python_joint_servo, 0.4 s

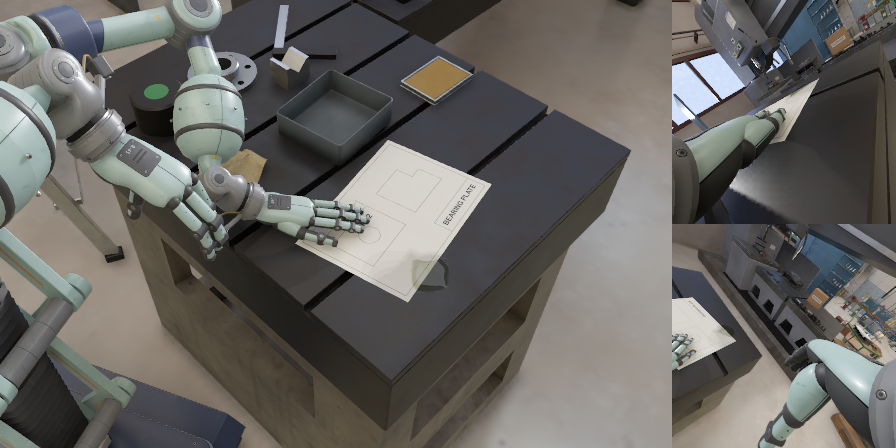R joints 123 12 -90 108 -95 91 -84, 449 59 1171, 0 0 -100, 100 0 0, 96, tips 15 -12 123, 21 106 124, 4 106 125, -13 107 122. L joints 70 66 -108 123 -1 -73 110, 512 334 832, 34 11 -93, -87 -34 -36, 33, tips 55 -104 74, 27 -147 93, 4 -156 99, -18 -147 95. Torso joints 397. Camera 823 -392 1810, -23 61 -76, 94 34 0
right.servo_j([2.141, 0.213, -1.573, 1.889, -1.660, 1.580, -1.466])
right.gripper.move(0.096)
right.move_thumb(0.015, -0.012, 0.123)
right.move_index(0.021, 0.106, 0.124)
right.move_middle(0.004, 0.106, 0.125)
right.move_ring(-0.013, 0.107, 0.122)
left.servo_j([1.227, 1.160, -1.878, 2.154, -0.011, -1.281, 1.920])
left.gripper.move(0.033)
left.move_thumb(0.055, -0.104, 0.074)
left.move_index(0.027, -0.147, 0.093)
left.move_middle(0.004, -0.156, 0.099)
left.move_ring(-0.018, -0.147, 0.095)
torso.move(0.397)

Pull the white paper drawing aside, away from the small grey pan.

right.servo_j([2.140, 0.212, -1.574, 1.886, -1.661, 1.579, -1.468])
left.servo_j([1.188, 1.068, -1.859, 2.208, 0.013, -1.411, 1.929])
left.gripper.move(0.017)
left.move_index(0.027, -0.144, 0.097)
left.move_middle(0.006, -0.147, 0.109)
left.move_ring(-0.017, -0.141, 0.102)
